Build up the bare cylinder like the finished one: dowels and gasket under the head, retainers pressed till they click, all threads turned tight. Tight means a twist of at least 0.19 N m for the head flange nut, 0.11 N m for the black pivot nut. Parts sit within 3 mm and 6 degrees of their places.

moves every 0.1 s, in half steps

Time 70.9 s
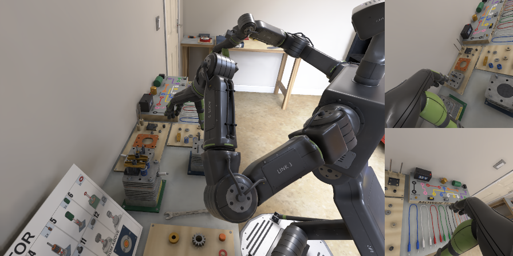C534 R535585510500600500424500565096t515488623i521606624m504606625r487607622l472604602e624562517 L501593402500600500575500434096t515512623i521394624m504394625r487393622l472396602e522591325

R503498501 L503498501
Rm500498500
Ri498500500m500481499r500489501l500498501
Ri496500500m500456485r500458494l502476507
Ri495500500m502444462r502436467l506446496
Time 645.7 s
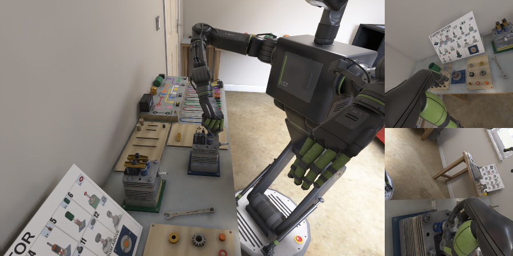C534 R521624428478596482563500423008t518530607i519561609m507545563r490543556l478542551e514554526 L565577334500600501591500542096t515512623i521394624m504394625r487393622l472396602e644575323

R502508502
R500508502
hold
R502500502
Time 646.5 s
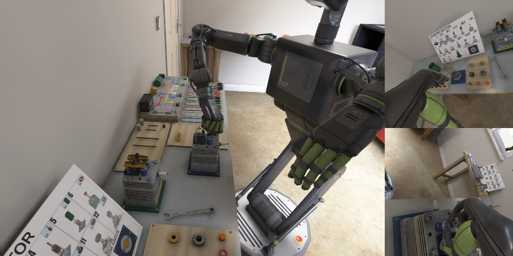C534 R521626428478596482563500423008t518530607i519561609m507545563r490543556l478542551e514555525 L565577334500600501591500542096t515512623i521394624m504394625r487393622l472396602e644575323

hold
hold
R500500504
hold
hold
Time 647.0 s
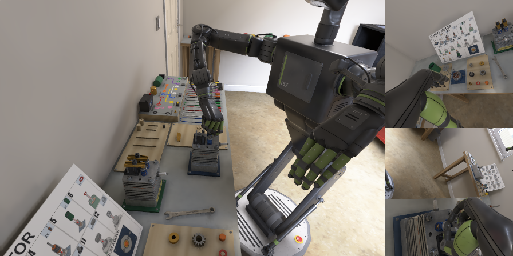C534 R521626428478596482563500423008t518530607i519562609m507545563r490543556l478542551e514555526 L565577334500600501591500542096t515512623i521394624m504394625r487393622l472396602e644575323

hold
Rt501512494i502486492m500500502r500499501l501499501
Rt502520488i504478485r500499502l501499502
R502502502t503525484i505474480m500500501r500499501l500500501
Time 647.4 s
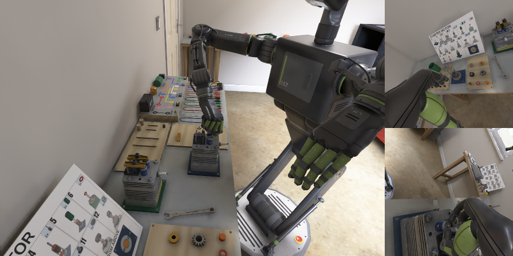C534 R521626428478596482563500423008t517530607i518561608m507545564r490543557l479541551e514555526 L565577334500600501591500542096t515512623i521394624m504394625r487393622l472396602e644575323

R502506502t503526484
R502510502t504527483i506473480m500500499r500501499
R502514504l500500499
R502518504m500500499
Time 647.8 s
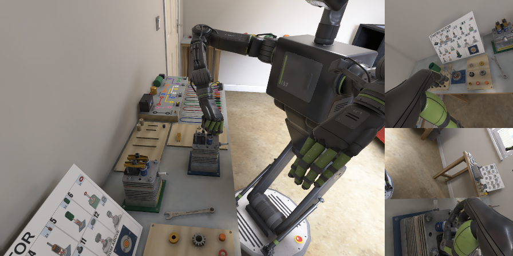C534 R521626428478596482563500423008t517531607i518562608m507545564r490543556l478542551e513555526 L565577335500600501591500542096t515512623i521394624m504394625r487393622l472396602e644575323

R500522502
R500524502
R500528502
hold
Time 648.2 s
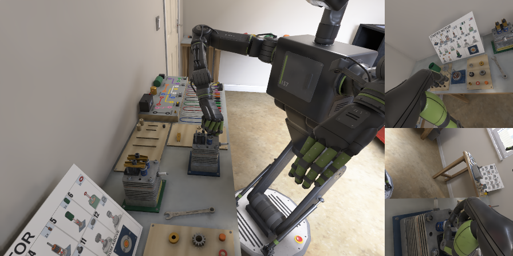C534 R521626428477596481563500422008t517531606i518562608m507545563r490543556l478542551e513556526 L566577335500600501591500542096t515512623i521394624m504394625r487393622l472396602e644575323

R502528502i506473482
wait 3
R502526502
R502520502
R502512502
R502506502
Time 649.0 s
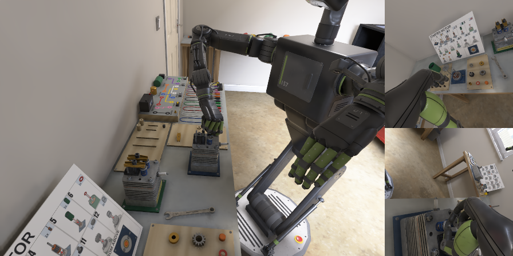C534 R521626428478596482563500423008t517531606i518562608m507545563r490543556l478542551e513556526 L565577335500600501591500542096t515512623i521394624m504394625r487393622l472396602e644575323

R502500502
R502496502
R502494502
hold
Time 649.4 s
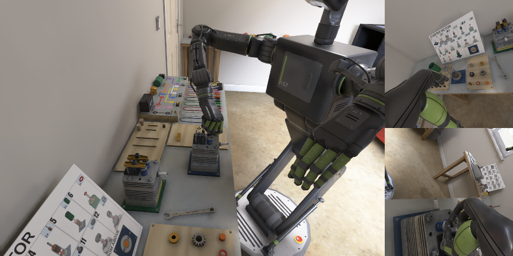C534 R521626428478596482563500423007t517531608i518561609m507545563r490543556l478542551e514555526 L565577334500600501591500542096t515512623i521394624m504394625r487393622l472396602e644575323

Rt504527482i506473480
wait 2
Rt502515492i503485491
Rt500499500i500499500
Rt499498500i499502500
R502496504t499495500i499505500
Rt499493500i498509499m500499503r500499502l500499501e500492494
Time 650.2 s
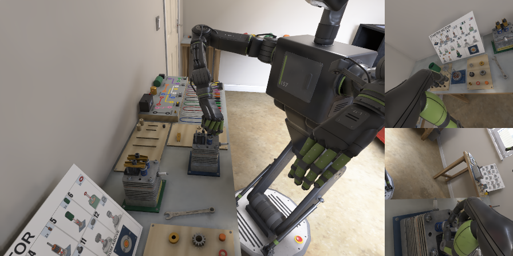C534 R521625428478596482563500423010t517529608i518563610m507545563r490543556l478542551e514555526 L565577334500600501591500542096t515512623i521394624m504394625r487393622l472396602e644575323

Rt500496499i499506499m500500506r500498506l501497503
Rt500499499m500500506r500499504l501498505
Ri500500499m500500506r500497504
Ri500499499m500499505r500498504l500500502
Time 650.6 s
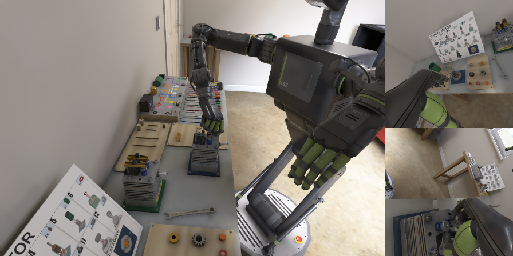C534 R521625428478596482563500423017t517525607i517569608m507544570r490541561l479539555e514554526 L565577334500600501591500542096t515512623i521394624m504394625r487393622l472396602e644575323

Rm500499504r500499505l500500502
R502492502
R502482502l500500502
R500472502m500500501l500500502
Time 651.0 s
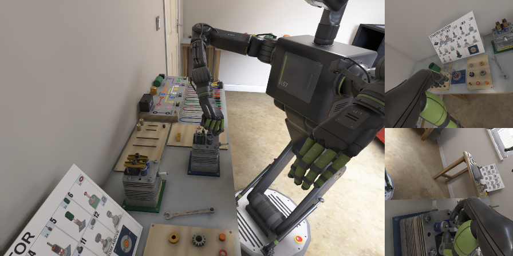C534 R521624428478596482563500423016t517525607i517568608m507543573r490540566l478539557e514553526 L565577334500600501591500542096t515512623i521394624m504394625r487393622l472396602e644575323

R500468502
R502466502l501500502
R502468502
R502476504
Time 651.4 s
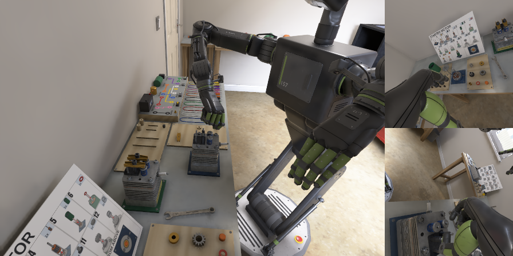C534 R521617428478596482563500423015t517525607i517568608m507543574r490540566l479539560e515551527 L565577334500600501591500542096t515512623i521394624m504394625r487393622l472396602e644575323

hold
hold
hold
Rt500500501i499501502
Rt501494508i498508510
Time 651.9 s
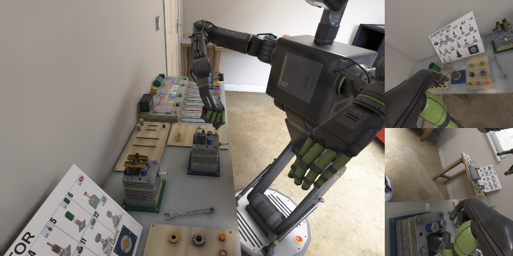C534 R521616429478596482563500423016t517525607i517569609m507543574r490540566l479539560e515551527 L565577334500600501591500542096t515512623i521394624m504394625r487393622l472396602e644575323

Rt502481517i498522517
Rt502469516i499530514
Rt498470508i500524506
Ri501515499
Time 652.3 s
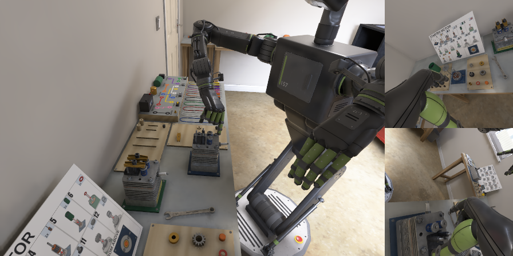C534 R521616429478596482563500423064t518493625i515601625m507543574r490540566l479539560e515551527 L565577334500600501591500542096t515512623i521394624m504394625r487393622l472396602e644575323

Rt497491498
hold
hold
R500484506500504500500t499512501i499489501
R503474516502508498500t499511501
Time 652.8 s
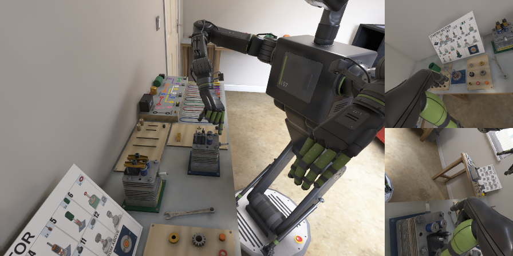C534 R521615429478596483562500422068t515490624i515602625m507543574r490540566l479539560e515550528 L565577334500600501591500542096t515512623i521394624m504394625r487393622l472396602e644575323

R505488540502522492500t500508501i500494501
R506512562504538488500t500501500e528496559
R508530578503546484500t501511501i501490501m500500499r500500499l500500499e536504569
R509538586503550482500t500503500i500497500m499500500r499500500l500500499e545514579
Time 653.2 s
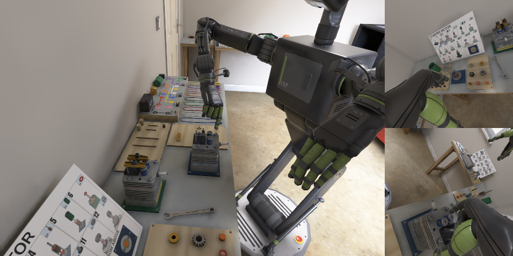C534 R522617441483598490541498409054t515500625i515593626m507543574r490540566l479539560e521549540 L565577334500600501591500542096t515512623i521394624m504394625r487393622l472396602e644575323

R509540588505552482500t500514501i500489501m500500499r500500499e551534582
R509544588505552482500t500498499i500504499m500500501r500500501l500500501e559548582
R509550584505550482500t500496499i500504499e562548576
R508556576505546484500e558544560
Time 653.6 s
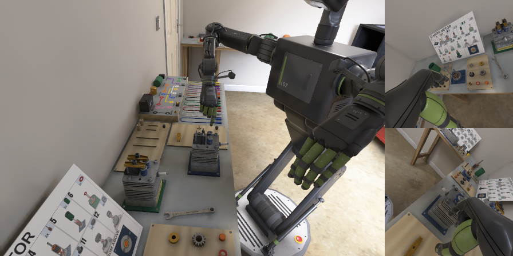C534 R524627460494600498503498400047t516505625i515590626m506543574r490540566l479539560e534558557 L565577335500600501591500542096t515512623i521394624m504394625r487393622l472396602e644575323

R506570554504532490500
R503582532504520494500r500500499
R502578514
R502564502e485522484
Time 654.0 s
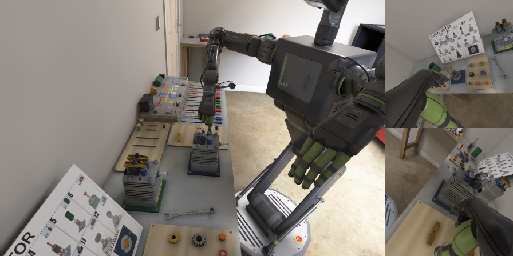C534 R525643468500600500486501401052t515501624i515593625m506543575r490540566l479539560e537564561 L565577335500600501591500542096t515512623i521394624m504394625r487393622l472396602e643576323

R500548500
R500532502
R502516502
R502504500
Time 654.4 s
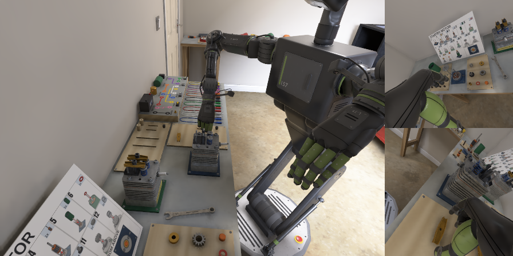C534 R525651468500600501487501401052t515501624i515593625m506543575r490540566l479539560e535567559 L565577335500600501591500542096t515512623i521394624m504394625r487393622l472396602e644575323

hold
hold
hold
hold
R502506502
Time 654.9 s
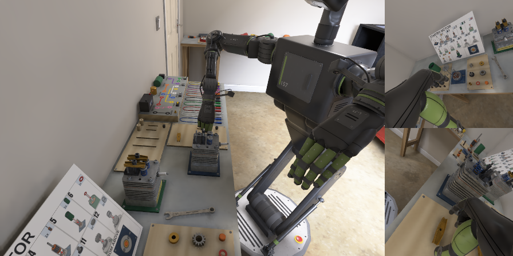C534 R525651468500600500487500401052t515501624i515593625m506543575r490540566l479539560e535568558 L565577335500600501591500542096t515512623i521394624m504394625r487393622l472396602e644575323

R502514502
R504518500
R502518500
R500516502
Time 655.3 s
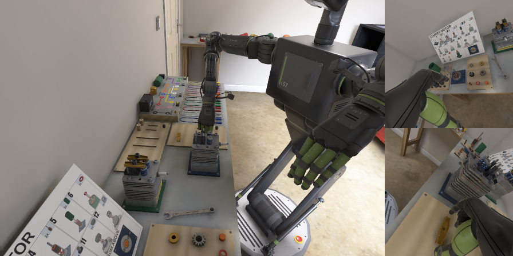C534 R525655468500600500487500401052t515501624i515593625m506543575r490540566l479539560e533569557 L565577335500600501591500542096t515512623i521394624m504394625r487393622l472396602e644575323

R500514502
hold
hold
R502498500
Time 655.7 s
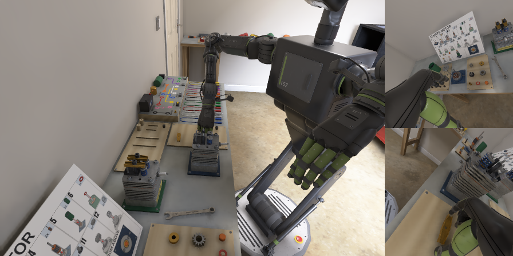C534 R525657468500600500487500401052t515501624i515593625m506543575r490540566l479539560e533570556 L565577335500600501591500542096t515512623i521394624m504394625r487393622l472396602e644575323

hold
hold
Rt500507500i500495500
hold
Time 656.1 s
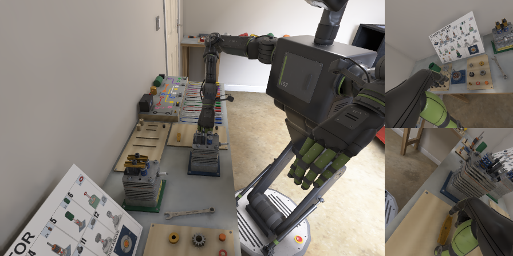C534 R525657468500600500487500401048t515504624i515590625m506543575r490540566l479539560e533570556 L565577335500600501591500542096t515512623i521394624m504394625r487393622l472396602e644575323

Ri500495500
Rt500506500i500495500
Rt500505500i500495500
Rt500505500i499500500
Ri500496500m500500499l500500499
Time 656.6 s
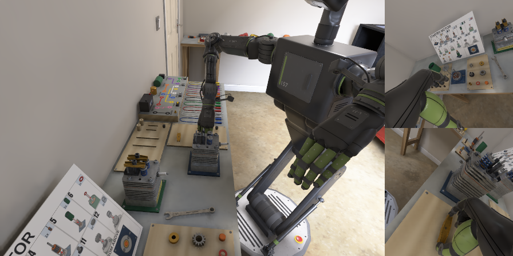C534 R525657468500600500487500401041t515509624i515587625m506543575r490540566l479539560e533570556 L565577335500600501591500542096t515512623i521394624m504394625r487393622l472396602e644575323

Rt500508500i501492500m500500497r500500498l500500498
Rt500511500i501486500r500500497l501500497
Ri501488500m500500497r500500497
Rt501512499i501487499m500500497r500500497l501501497
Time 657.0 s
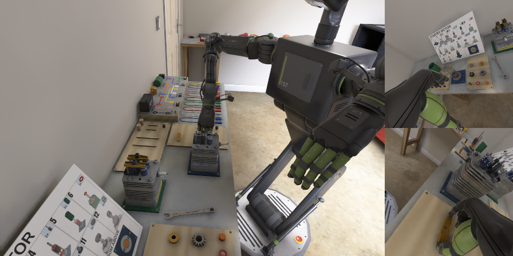C534 R525657468500600500487500401039t515510624i515585626m506543572r490540563l479539557e533570556 L565577335500600501591500542096t515512623i521394624m504394625r487393622l472396602e644575323

R502496502i501488499m500500497r500500497
R502492502m500500497r500500497l500500498
R502490502i501490500m500500497r500500497l500500498
R500488502
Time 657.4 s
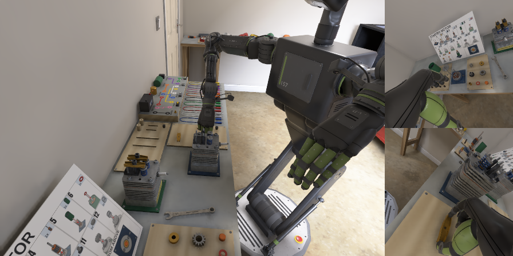C534 R525656468500600500487500401037t516511624i515584625m506543568r490540560l479540555e533569557 L565577335500600501591500542096t515512623i521394624m504394625r487393622l472396602e644575323

R502486500t500511499m500500497r500501497l500501498
R502484500
R500478500m500500497l500501498
R502476502
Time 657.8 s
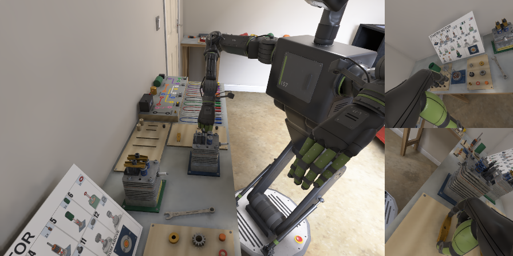C534 R525653468500600500487500401037t515512624i515584626m506544565r490541557l478541552e534568558 L565577335500600501591500542096t515512623i521394624m504394625r487393622l472396602e644575323

R504484502m500501498r499501499
hold
hold
Rm500501500r500502499l500501499
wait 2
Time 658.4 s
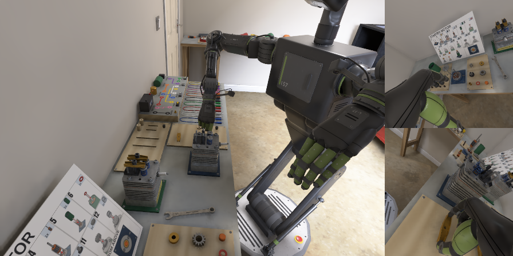C534 R525651468500600500487500401038t515512624i515584626m506545563r490543556l478542551e535568559 L565577335500600501591500542096t515512623i521394624m504394625r487393622l472396602e644575323

R500484500
R500466498498502500500
R500450494498508500500
R498438486500516500500
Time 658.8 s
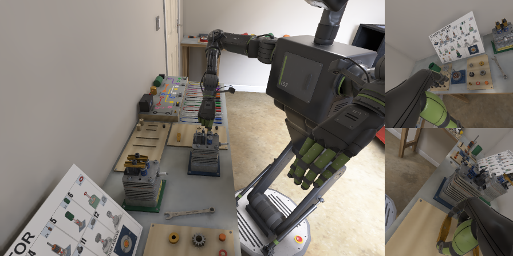C534 R524645467500600500484500401038t515512624i515584626m506545563r490543556l478542551e537566560 L565577335500600501591500542096t515512623i521394624m504394625r487393622l472396602e644575323

R495430468500532500500
R490428452500548500500
R488434440500558500500e442484446
R486438432498564500500e427482420
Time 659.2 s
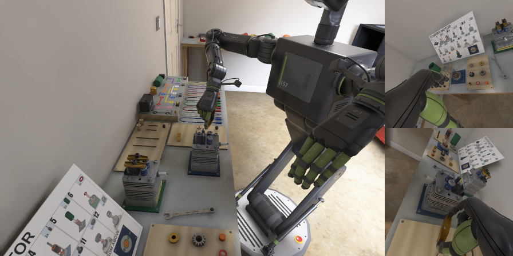C534 R522630458500600500453500412038t515512624i515584626m506545563r490543556l478542551e530564554 L565577335500600501591500542096t515512623i521394624m504394625r487393622l472396602e644575323

R486440430498566502500
R488440430498568502500
R488442432498568500500
R486442432498568500500
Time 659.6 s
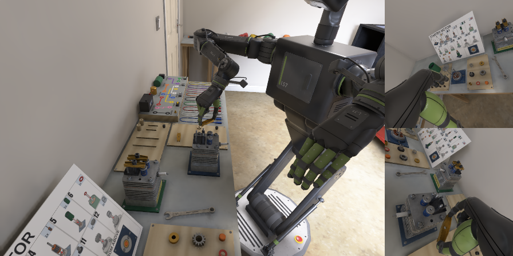C534 R519617442499600498417498445038t515512624i515584626m506545563r490543556l478542551e515560529 L565577335500600501591500542096t515512623i521394624m504394625r487393622l472396602e644575323

R486442434498568500500e465464359
R486442432498568502500
R488456434498564502500e494460370
R490478444500556500500e508448388
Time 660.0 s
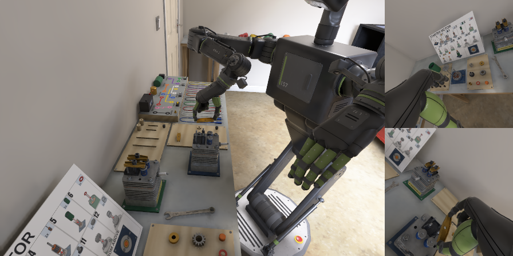C534 R516606427498600497400498491038t515512624i515584626m506545563r490543556l478542551e510552500 L565577334500600501591500542096t515512623i521394624m504394625r487393622l472396602e644575323

R493512468500536500500e510464430
R498540490498514500500e505498466
R500546502
R500534504
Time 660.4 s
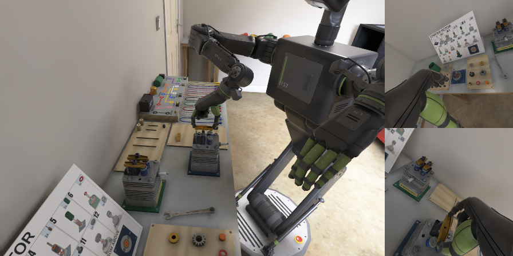C534 R515613422498600497400498508038t515512624i515584626m506545563r490543556l478542551e511549491 L565577334500600501591500542096t515512623i521394624m504394625r487393622l472396602e644575323

R500518504500500502500
hold
R502498502500500500500
R502498502
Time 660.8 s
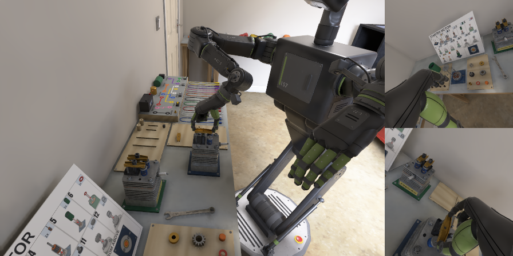C534 R515615422498600497400498508038t515512624i515584626m506545563r490543556l478542551e511551490 L565577334500600501591500542096t515512623i521394624m504394625r487393622l472396602e644575323

hold
R500502504
R500508504502500500500
R500508504
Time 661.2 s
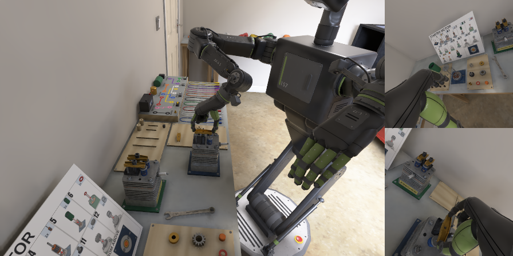C534 R515617422498600498400498508038t515512624i515584626m506545563r490543556l478542551e510552490 L565577334500600501591500542096t515512623i521394624m504394625r487393622l472396602e644575323

R500506502
R500506502
R502508502
R502508504
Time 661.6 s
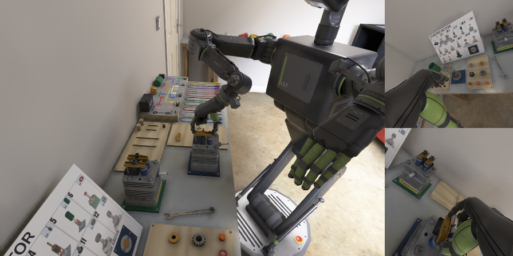C534 R515619422498600498400498508032t515515624i516579626m506545563r490543556l478542551e510553489 L565577334500600501591500542096t515512623i521394624m504394625r487393622l472396602e644575323

R502508504
Rt500513499i500491499
Rt500514499i500491499
R496502504
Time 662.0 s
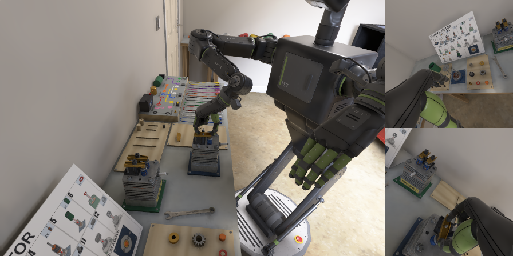C534 R516619422498600498400498508025t515517624i516568625m506545563r490543556l478542551e510554489 L566577334500600501591500542096t515512623i521394624m504394625r487393622l472396602e644575323

Rt501513498
Rt501512498i500499499
Rt501505500i500506501m500499502r500499502l500499501
Rt500493501i499517502m500498507r500498505l501498505
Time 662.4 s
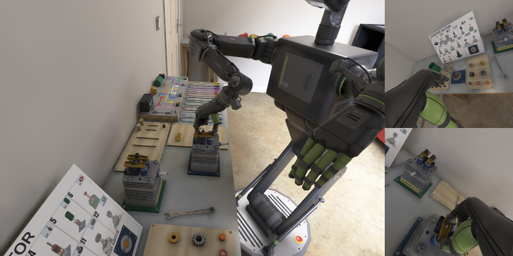C534 R516619422498600498400498508025t515517625i516568624m506545564r490543557l478542551e510554489 L565577334500600501591500542096t515512623i521394624m504394625r487393622l472396602e643575323

Rt500484500i499525501m500500508r500496507l500498506
R496502504t500484499i499524500m500500506r500498508l501498507
Ri500520499m500500506
Rt500496499i500518498m500499504
